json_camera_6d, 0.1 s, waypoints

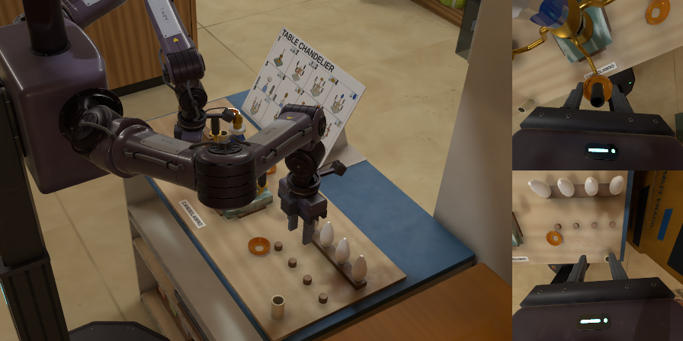R 95 133 1460, -1 78 63, 56 52 -64, 41. L -155 -16 1697, -1 78 63, 1 63 -78, 51. Base. Camera 2022, 1 -78 -62
{"right": {"position": [0.095, 0.133, 1.460], "rotation": [0.831, -0.343, 0.438, 0.556, 0.525, -0.644], "gripper": 0.041}, "left": {"position": [-0.155, -0.016, 1.697], "rotation": [1.000, 0.002, 0.020, 0.014, 0.632, -0.775], "gripper": 0.051}, "base": [0.000, 0.000, 0.000]}

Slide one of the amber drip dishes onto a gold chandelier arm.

{"right": {"position": [0.096, 0.133, 1.460], "rotation": [0.828, -0.337, 0.448, 0.560, 0.518, -0.646], "gripper": 0.041}, "left": {"position": [-0.154, -0.008, 1.703], "rotation": [1.000, -0.003, 0.019, 0.017, 0.631, -0.776], "gripper": 0.041}, "base": [0.000, 0.000, 0.000]}
